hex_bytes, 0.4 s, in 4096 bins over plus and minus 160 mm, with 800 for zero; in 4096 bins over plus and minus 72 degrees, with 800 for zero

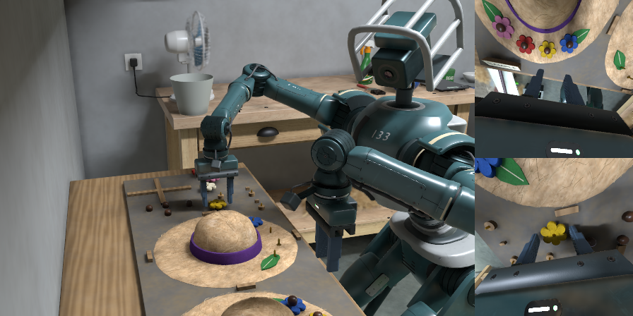R -65 602 1323, 0 100 0, -96 0 -27, 59. L 155 500 838, -1 100 1, -25 -1 97, 40. Base. Camera 639, -1 34 94, 100 2 0

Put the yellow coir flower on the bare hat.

80380180C8008008009DB800800800800800800A2E800800800
